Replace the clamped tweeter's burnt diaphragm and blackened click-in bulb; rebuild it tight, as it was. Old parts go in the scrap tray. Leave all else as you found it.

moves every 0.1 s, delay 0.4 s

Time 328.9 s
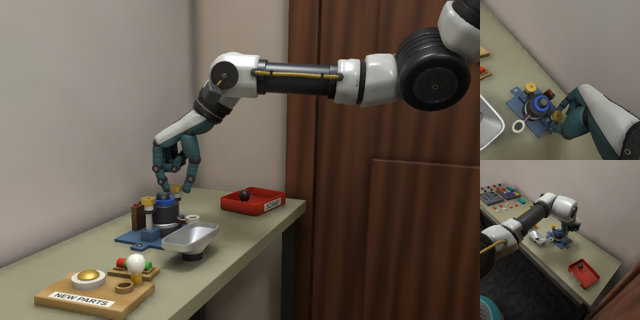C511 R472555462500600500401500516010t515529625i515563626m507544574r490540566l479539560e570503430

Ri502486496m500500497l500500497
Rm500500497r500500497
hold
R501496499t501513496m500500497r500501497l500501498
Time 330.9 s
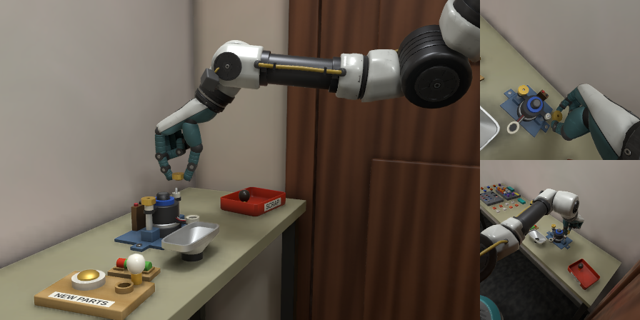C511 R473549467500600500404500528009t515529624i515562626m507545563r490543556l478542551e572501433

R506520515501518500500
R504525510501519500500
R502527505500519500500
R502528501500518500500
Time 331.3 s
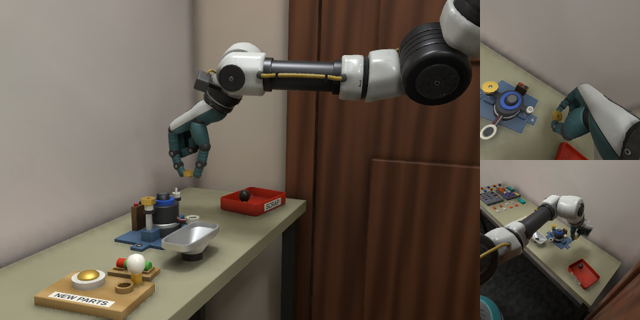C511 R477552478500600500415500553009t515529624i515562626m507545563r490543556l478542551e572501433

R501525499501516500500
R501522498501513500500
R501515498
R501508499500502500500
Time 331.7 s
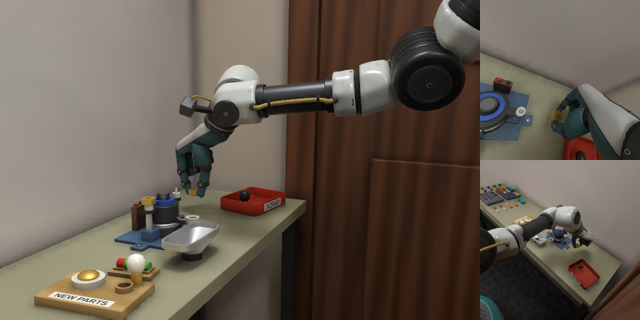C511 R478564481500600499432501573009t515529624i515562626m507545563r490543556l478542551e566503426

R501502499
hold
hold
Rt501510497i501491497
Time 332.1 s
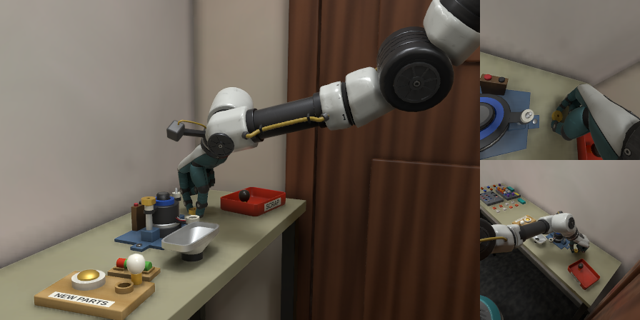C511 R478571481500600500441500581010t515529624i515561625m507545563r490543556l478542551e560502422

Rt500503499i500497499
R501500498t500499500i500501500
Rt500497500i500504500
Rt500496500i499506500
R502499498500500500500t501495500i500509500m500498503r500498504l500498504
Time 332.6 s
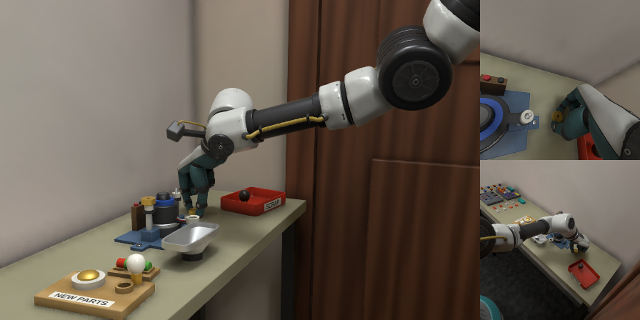C511 R478571481500600500441500581010t515528624i515561625m507545563r490543556l478542551e560502422

R502496498t501495500i500509500m500497505r500499504l500499503
R502491499t501496500i500508500m499499507r500498507l501498506
R501482500t500499500i500503500m499500506l501499502
R501473499t500502500i500499500m500501506r500500504l500500502
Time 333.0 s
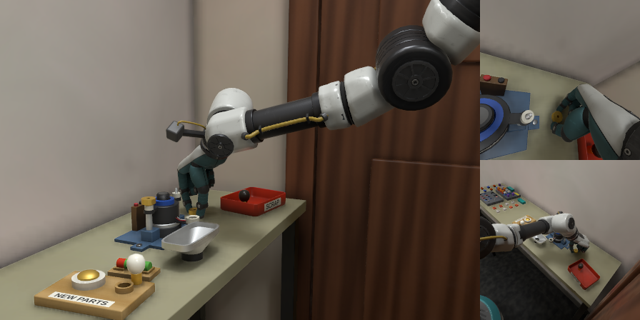C511 R477571481500600500441500581015t514525624i515564625m507545563r490543556l478542551e560502422

R500462496500501500500i500497500m500501504r500500502l500500502
R499455493500502500500m500500502r500500502
R494459483500502500500m500500501
R490470473500502499500m500500501r500500502l500500502
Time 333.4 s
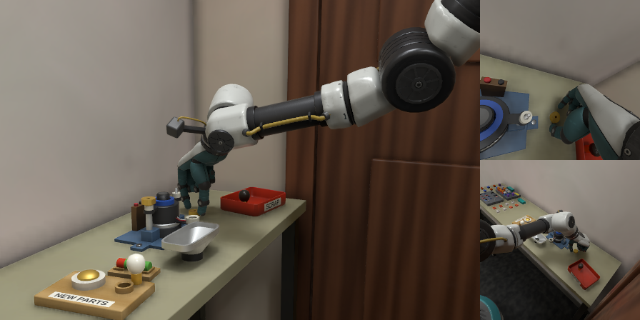C511 R478567481500600500441500581022t515521624i515573625m506543571r490541563l478539556e563503424

R485481460500502499500
R481490451500502500500l501500501
R480496447500503500500
R480498448
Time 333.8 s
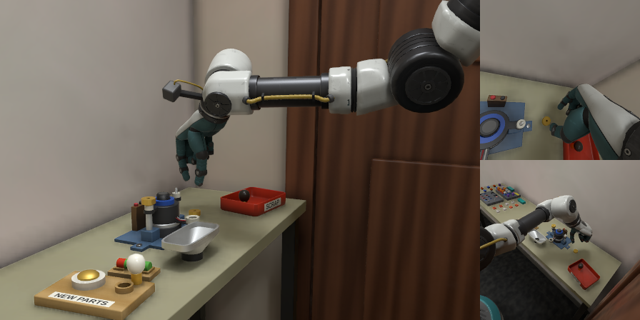C511 R476552476500600500443500582019t515523624i515570625m506543574r490541565l478540558e565504424

R482500452500502500500
R485503459500502500500
R491508473
R496513486
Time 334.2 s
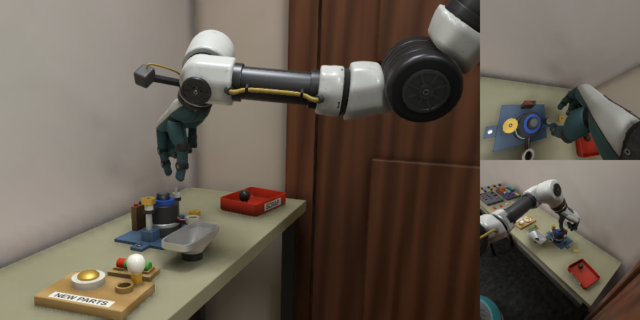C511 R469548457500600500447500585019t515523624i515570625m506543574r490541566l479540559e558507410

R499512495
R500508498
R501503499
hold
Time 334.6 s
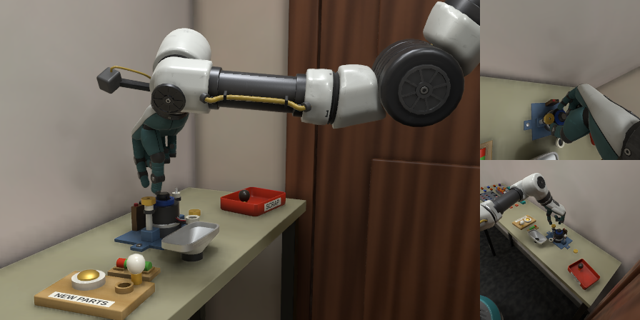C511 R463551443501600500448500586019t515523624i515570625m506543574r490541566l479540559e554507401

hold
hold
Rt500501500
Rt500506499i500495499m500500499r500500498l500500499
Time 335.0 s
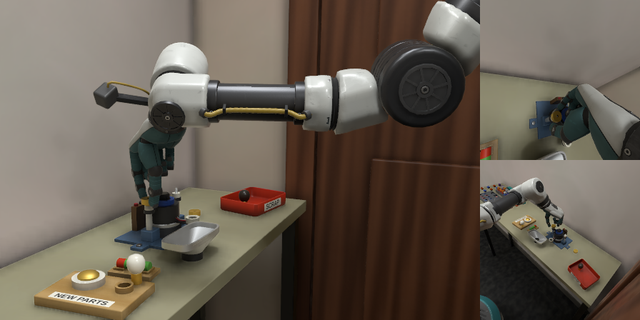C511 R463554442500600500448500586019t515523624i515570625m506543574r490541566l479540559e554507400

Rt500501500i500500501m500501500r500499500l500499500
Rt500505499i500495499m500500499r500500499
Rt499500500i500501500m500500501r500500501l500500501
Rt500505499i501494499m500500499r500500499l500500499
Rt500499500i500500501m500500501r500500501l500500501
Rt500504499i500495499m500500499r500500498l500500499
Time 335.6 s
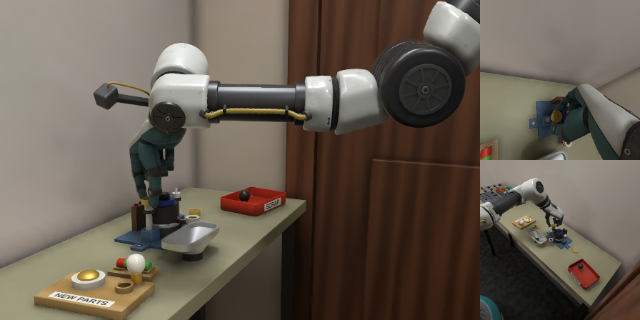C511 R463554442500600500448500586012t515528623i516566625m506543573r490540566l479539559e554507400

Rt500497501i499503501m500500501r500500501l500500501
hold
Rr500500501
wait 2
R501498499500498500500t500505500i500494500
R501498499500496500500
R501498499500495500500t500505500i500493500
R501498499500493500500t499500500i500497499
R501498499500492501500t500507498i501490497m500500499r500500499l501500499
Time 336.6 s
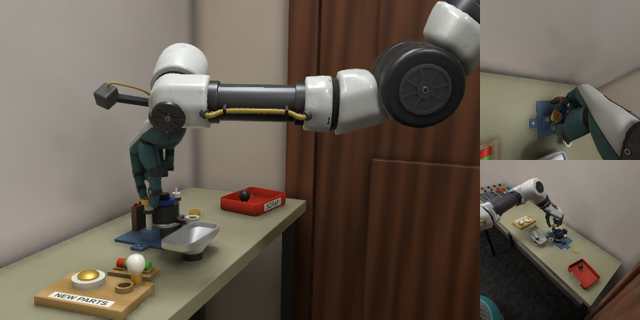C511 R463554442500600500448500586015t515525624i515568626m506543574r490540566l478539560e554507401

R501499499500490501500t501515495i503483494m500500497r500500497l501500497
R501498499500484500500t502521493i504479492
R501498499500476500500m500500497r500500497
R501498499500465500500i503479492m500500497r500500497l501501497
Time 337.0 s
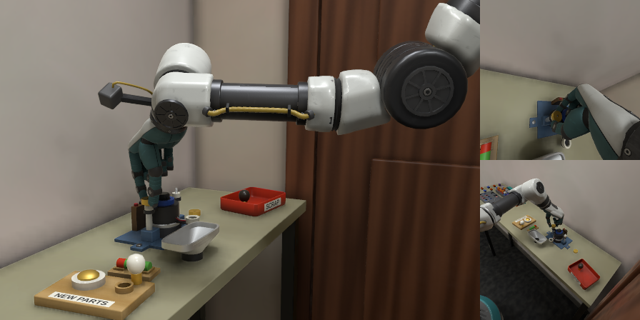C511 R463554442500600500441500581011t515528625i515564626m507543574r490540566l478539560e556508402

R501498499500457500500m500500497r500500497
R501498499500453500500m500500497r500500497
R502498500500453500500m500500497r500500497l500500498
R502498500499455500500
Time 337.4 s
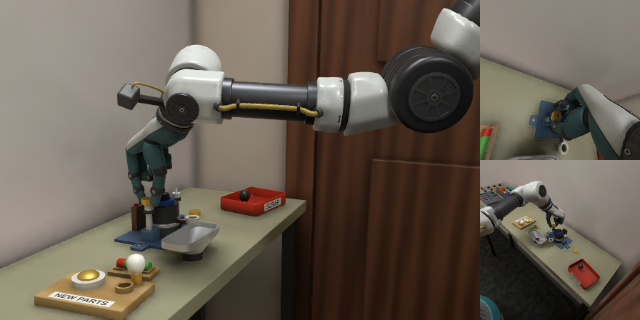C511 R463555442500600500421500561008t515530624i516562625m507544571r490540563l479539557e561509407

R501498499499455500500m500500497r500501497l500500498
R501497499500468501500
R501497499500485501500m500500497l500501499
hold
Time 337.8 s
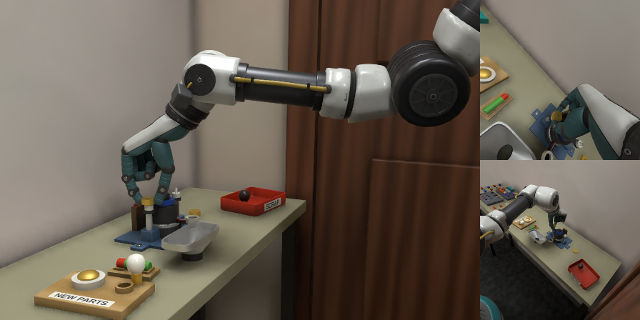C511 R463555442500600501400500500008t516530624i515562625m507544567r490540559l479540554e562505419

Rm500501498r499501499l500501499
hold
Rt500513496i502487496
R502498500t500503499i501497499m500499501r501500500
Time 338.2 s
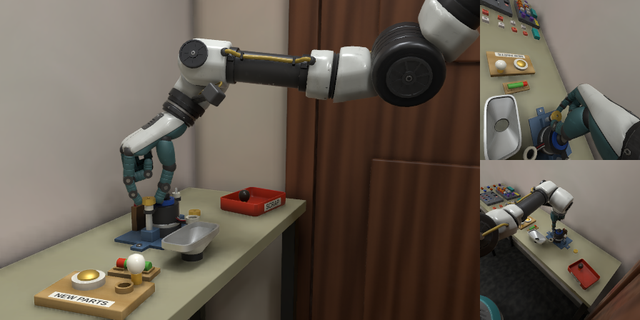C511 R462554442499600500407499464008t516530624i515562625m507544564r491541557l479540552e558501423

R502499500500500499500t500498500i500502500r501499501l500500501
Rt500496500i500503500
R501498499t500495500i500503500
hold
R502498499500502500500t500499500i500502500
R507499499500509500500i500502500m500500504r499500503l500500502
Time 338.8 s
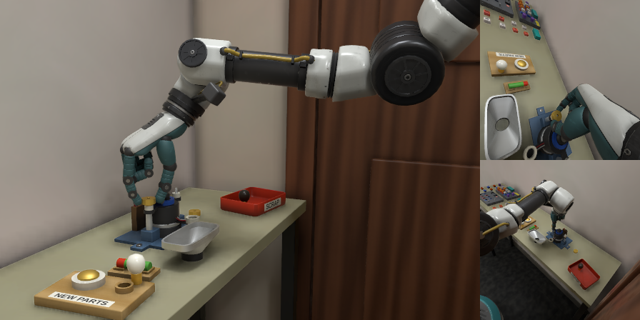C511 R463555442500600500407500464012t516528624i515565625m507544564r491541557l478541552e558500423

R511500498500516500500t499500500m500500506r499499504l501497503
R512500491500519500500m500500506l501497503
R513499486500519500500m499500505r500499503l501498503
R515499487500519500500i501494499
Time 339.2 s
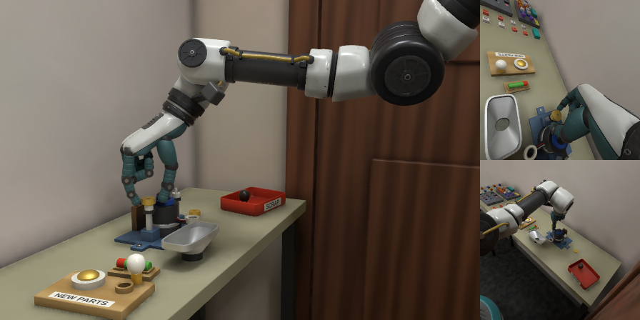C511 R463555442501600500405501469016t516525624i515568626m507544565r491541558l478541552e560502423

R516499494500519500500i500493499r500500502
R514499503500518500500i500492499l500501501
R509498511501514500500r500501501
R503498517501508500500l500501501
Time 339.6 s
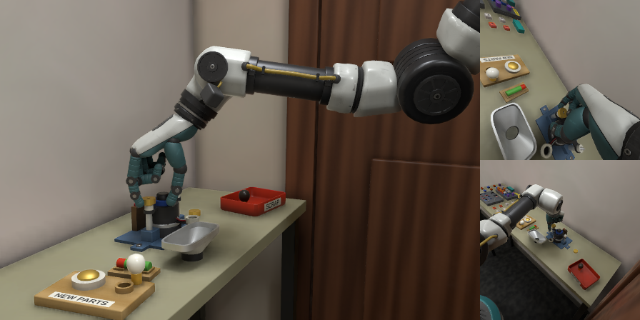C511 R468555438500600500400500496019t515525624i515574626m506543572r490539562l479538556e569508419

R496499517i498502500
R488499512i498504500
R484499503i498506500
R484498492i499507501
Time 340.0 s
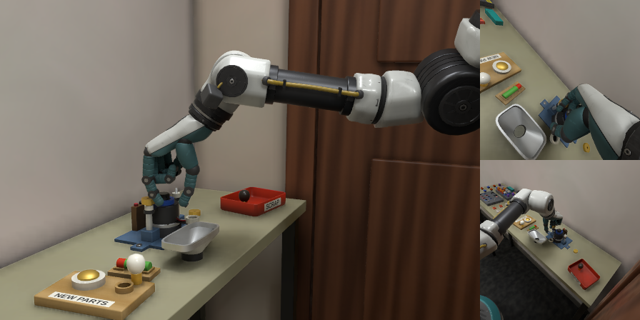C511 R472555441500600500401500515014t515525624i516563625m506543572r490540564l479539557e573510419

R488498483i499507501
R496498479500500500500i499505501
R505499480
R513499487i501496500
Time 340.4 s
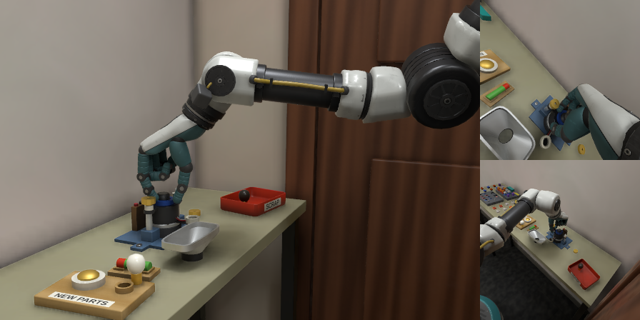C511 R467555445500600500401500516016t515525624i515567624m506543572r490540564l479539558e568508418

R517499495i501494500
R517498506i501492499
R513498514i500492499
R505499520i499492499
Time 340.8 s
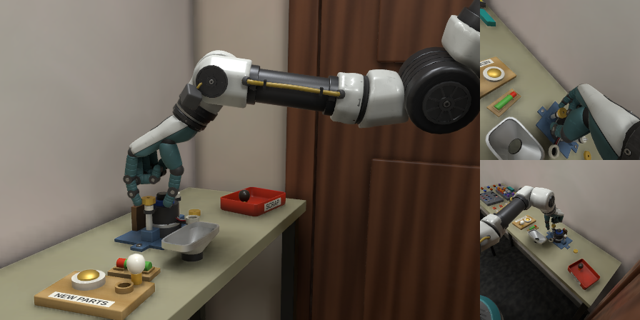C511 R467555437500600500401500516020t515525624i514576626m506543572r490540564l479539558e569510415

R497499521
R489499514i498504501
R484499503i498506501
R484498492i498507501
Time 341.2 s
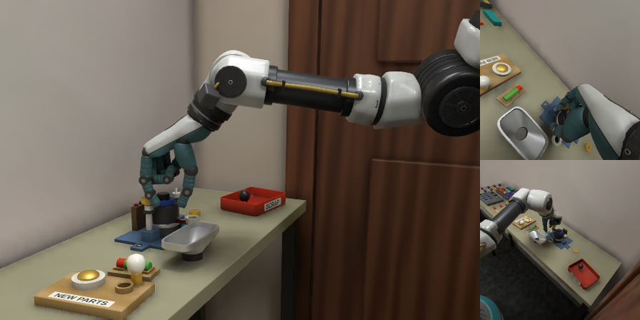C511 R472555441500600500401500515014t515524624i517562624m506543572r490540564l479539558e573510419

R488497483i498507501
R495498477i499505500
R504498478
R513498486i500496499
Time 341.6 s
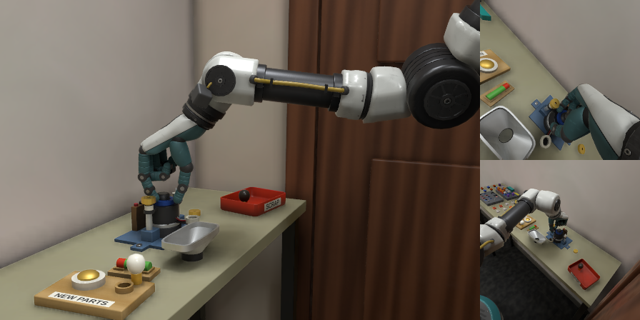C511 R467555445500600500401500516015t515525624i515566625m506544572r490540564l479539558e568508419

R517498495i501494499
R517499507i501493499
R512499515i500493499
R505499521i499494499
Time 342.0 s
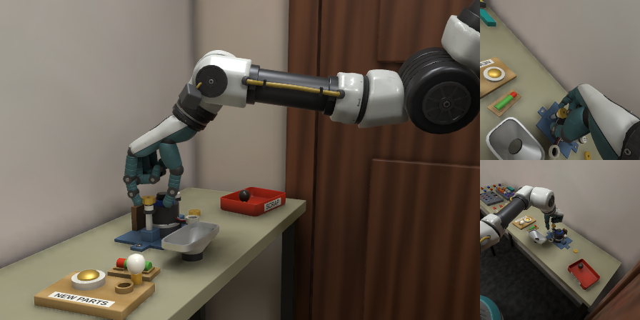C511 R467554437500600500401500516019t515525624i514574626m506543572r490540564l479539558e569510414

R497499520
R488499513i498505501
R484499503i498506502
R484498491i498507502
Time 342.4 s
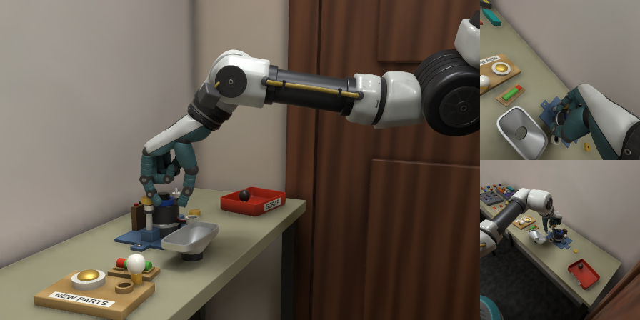C511 R472554441500600500401500515014t515524624i516562624m506543572r490540564l479539558e573510419

R488498483i498507501
R496498479i499503500
R505498481
R513498488i500497500
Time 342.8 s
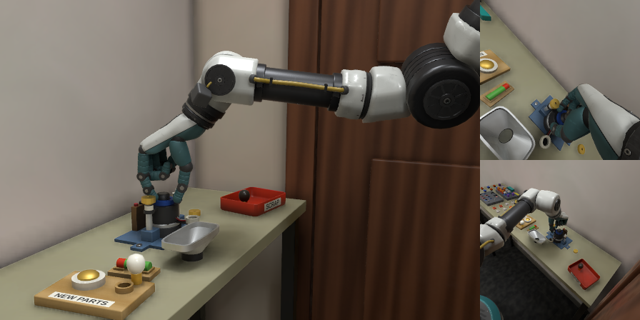C511 R467555444500600500401500516016t515525624i514568626m506543572r490540564l479539558e568508418

R517498497i501496500
R516498507i501495499
R511498515
R504498519
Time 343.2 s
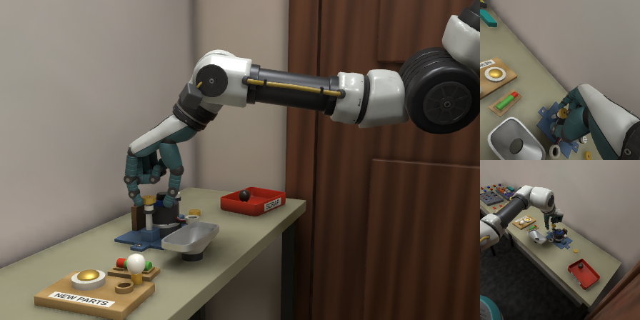C511 R467555437500600500401500516019t515525624i514573626m506543572r490540564l479539558e569510414

R496498518i498503501
R488499511i498505501
R484499502i498505501
R484498492i499504501
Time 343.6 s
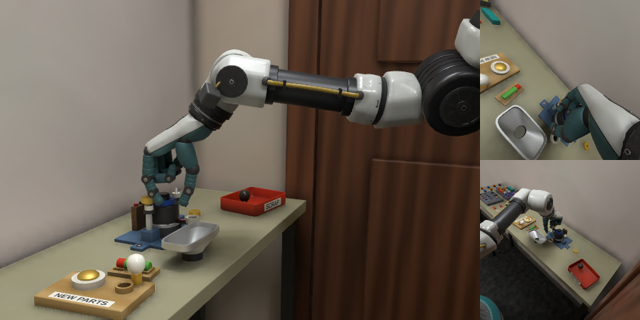C511 R472554441500600500401500516014t515524624i516564624m506543572r490540564l479539558e573510419

R487498487
R489498490
R491498496
Ri501498499
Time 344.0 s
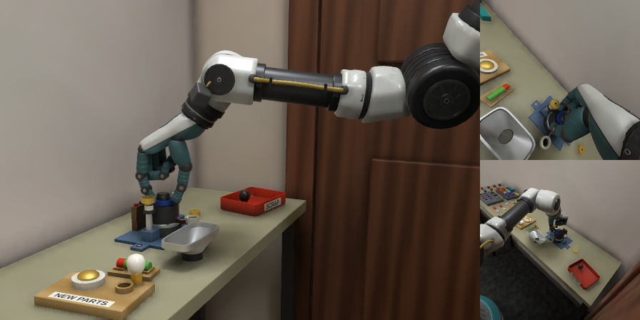C511 R467554444500600500401500516018t515525624i514571626m506543572r490540564l479539558e567508418

Ri501498499m500500501r500500501l500500501
Rm500500502r500500502
hold
Rl500500501
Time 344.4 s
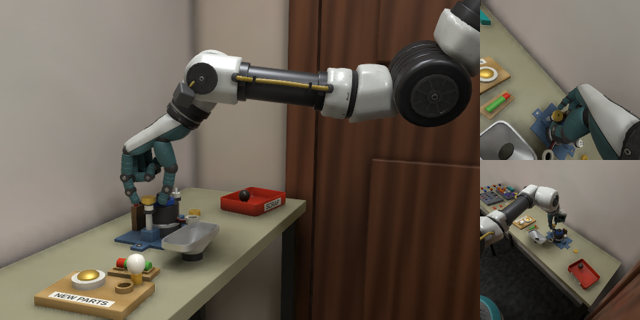C511 R463554442500600500401500516018t515525624i514571626m506543572r490540564l479539558e563507415

hold
Rt500501500i500498500
Rt500504500i500496500
Ri500496500
Ri500495500
Rt500503500i500495500
Ri500495500
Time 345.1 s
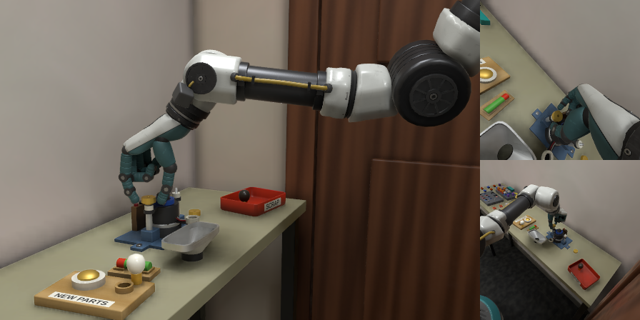C511 R463554442500600500401500516016t515525624i515569625m506543574r490540566l478539559e563507415

Rt500499500i500499499
Rt500504499i501494498m500500499r500500499l501500499
Rt501510498i502490497m500500497r500500497l501500497
Rt501512497i502488497
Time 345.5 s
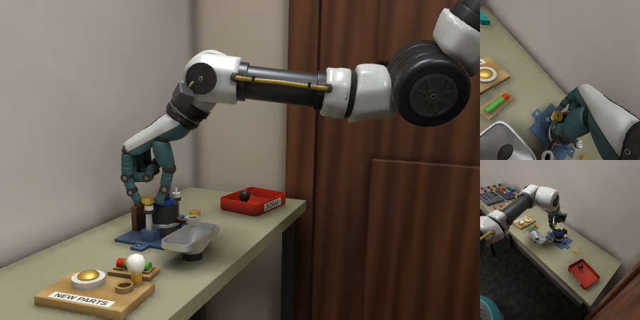C511 R463554442500600500401500516011t515528624i515564626m506543574r490540566l478539559e563507415

Rm500500497r500500497
Rt501512497i501488497m500500497r500500497l501500498
Rm500500497l501501498
Ri501488496m500500497r500500497l500501498
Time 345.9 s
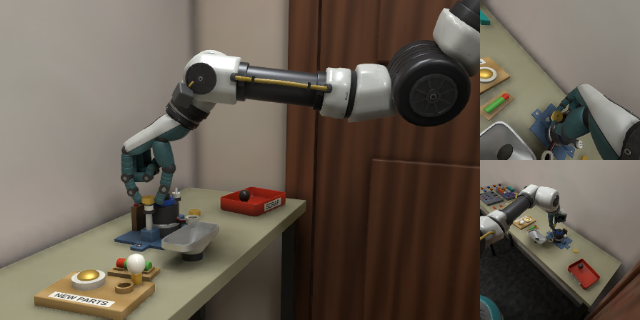C511 R463554442500600500401500516009t515529624i516563625m506543572r490540564l479539558e563507415

Rm500500497r500500497l500500498
hold
Rm500500497r500501497l500501498
R501496499
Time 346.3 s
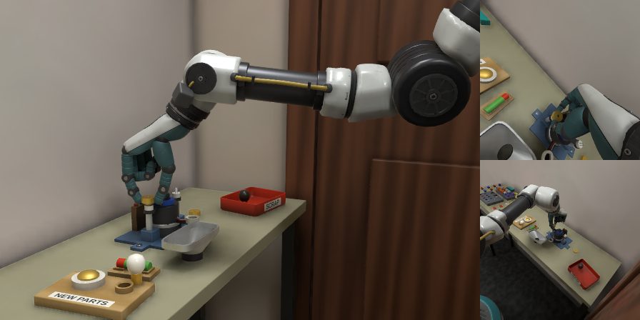C511 R463554442500600500401500516009t515530624i515563626m506544569r490540561l479540555e563507415

R501495499
R501495499m500501498r499501499l500501499
hold
hold
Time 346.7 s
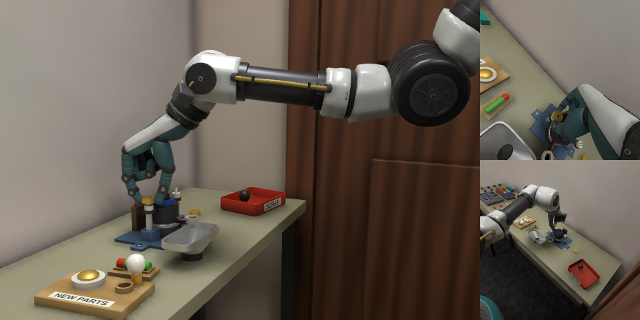C511 R463554442500600500401500516009t515529624i515563625m506544565r490541557l479541552e563507415

R501495500r500501499
R501492499
R500489499
R500489497500499500500
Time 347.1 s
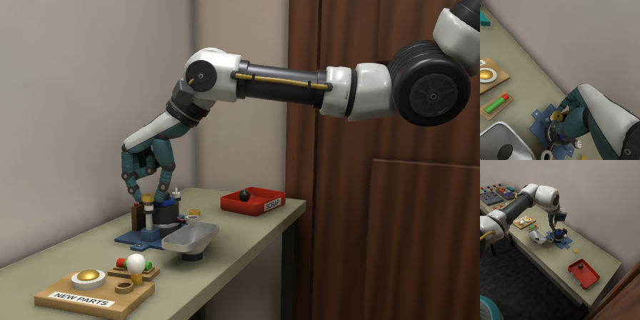C511 R463554442500600500401500516009t515529624i515563625m506545563r490542557l478542551e563507416

R494489491500497500500
R488491482500495500500
R482497473500493500500
R478505467500492500500
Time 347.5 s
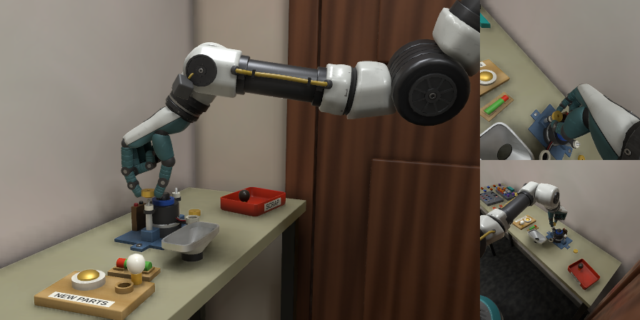C511 R462551442500600500401500515009t515529624i515563625m506545563r490542556l478542551e563507416

R480516471500491500500
R485525478501491500500
R493534488500492501500
R498537495500492501500
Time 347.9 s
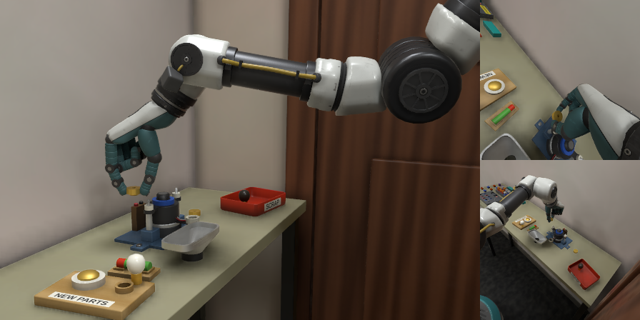C511 R456550432500600499400500506009t515529624i515563625m506545563r490542556l478542551e556506410

R501531499500494500500
R501520499500496501500
R501512498500498501500
R501507499
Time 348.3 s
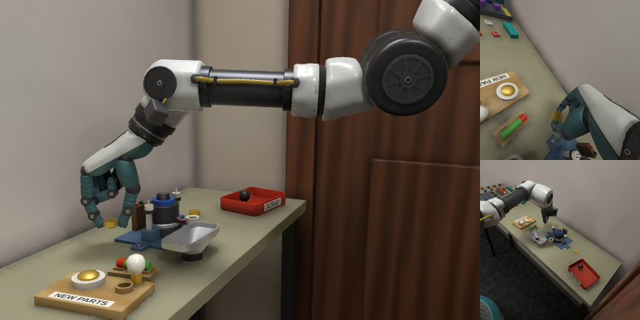C511 R451564426501600500400500494009t515529624i515563625m506545563r490542556l478542551e550503405

hold
hold
hold
hold
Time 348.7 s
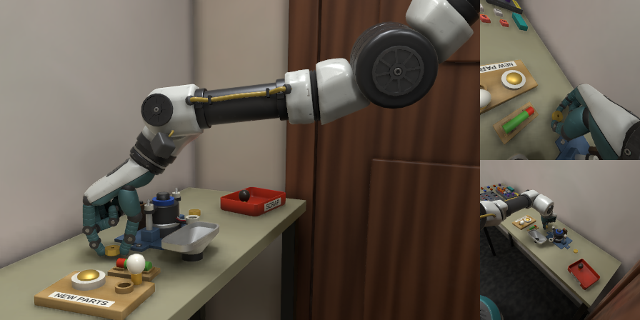C511 R451571426500600500401500490009t515529624i515563625m506545563r490542556l478542551e547501404

hold
R502499500
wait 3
R502498499t501506499i501494499
Rt500499500i500499500
Rt500498500i500502500
R501498499t500496500i500504500
Rt500490500i500511500m500500502r500499502l500499501
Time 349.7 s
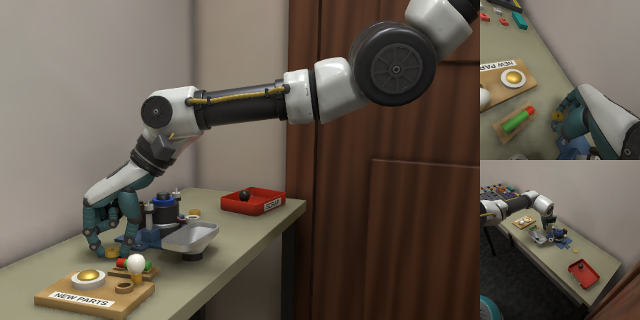C511 R451571426500600500400500490009t515529624i515563625m506545563r490542556l478542551e547501404

R500497499t500479500i500523500m500497504r500497503l500500503
R501494499i500525499m500499509r500498506l500499504
R501489499t500490500m500499507r500499504
R501481499501503500500t500499500i500502500m500501506r500500503l501497504
